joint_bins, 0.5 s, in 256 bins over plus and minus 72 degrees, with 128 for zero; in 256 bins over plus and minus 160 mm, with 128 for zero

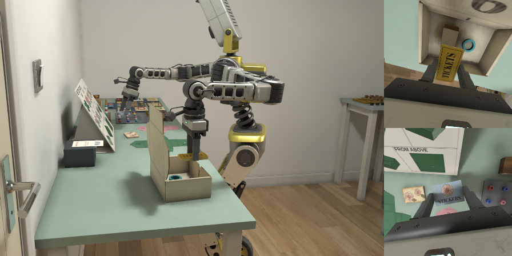R joints 77 20 -76 72 72 -75 11, 584 -52 99, 27 22 -94, 63 -77 0, 69. L joints 97 134 -93 102 85 -93 -4, 92 621 120, 0 0 -100, 47 -88 0, 47. Torso joints 404. Base. Camera -113 1745 497, 18 -95 -25, -98 -19 3

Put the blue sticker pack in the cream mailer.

132 150 131 158 136 120 128 149 128 128 128 128 128 128 128 98 127 128 128 128
